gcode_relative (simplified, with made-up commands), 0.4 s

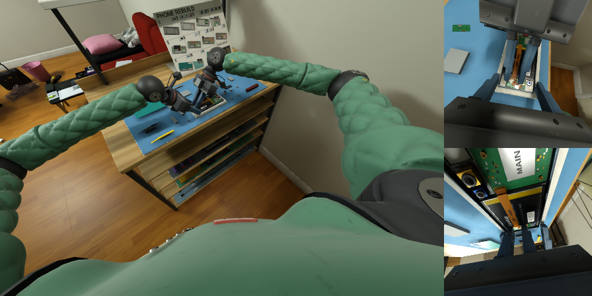R 700 -31 40, -27 59 -76, -91 -42 0, 16. L 684 -19 39, 28 -62 -73, -91 -41 0, 75. Base. Camera 130 -18 506, 54 -13 -83, -24 -97 0

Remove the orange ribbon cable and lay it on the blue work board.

T1 G91 G1 X-0.1 Y0.1 Z-0.9 A-0.4 B0.2 C0.0 S0.2
T2 G91 G1 X0.0 Y0.0 Z0.0 A0.0 B0.0 C0.0 S69.7
